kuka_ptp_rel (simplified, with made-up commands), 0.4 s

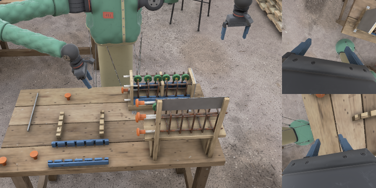R joints 104 59 -108 128 -81 61 -22, 602 -172 122, 2 36 -93, 100 -6 0, 60. L joints 12 105 0 114 108 -95 23, 555 606 329, 0 0 -100, 0 -100 0, 110. Torso joints 610. Base. Camera 1837 -66 1154, -73 10 -68, 13 99 2

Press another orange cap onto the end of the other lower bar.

R: PTP_REL {A1 4.74, A2 -2.58, A3 -4.45, A4 0.08, A5 -4.40, A6 13.24, A7 3.74}
L: PTP_REL {A1 0.08, A2 -0.03, A3 -0.08, A4 0.03, A5 -0.03, A6 0.00, A7 0.01}
